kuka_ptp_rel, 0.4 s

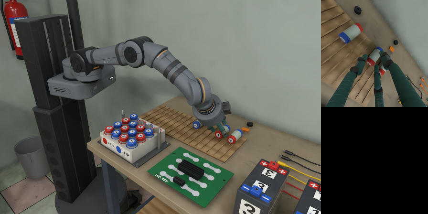R joints 35 -22 67 54 25 75 -38, 735 -26 42, 22 61 -76, 26 72 65, 47. Torso joints 751. Base. Camera 816 -867 563, -33 82 -46, 93 37 0

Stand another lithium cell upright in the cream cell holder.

PTP_REL {A1 -0.30, A2 0.17, A3 1.24, A4 -0.37, A5 0.65, A6 -0.84, A7 -0.34}
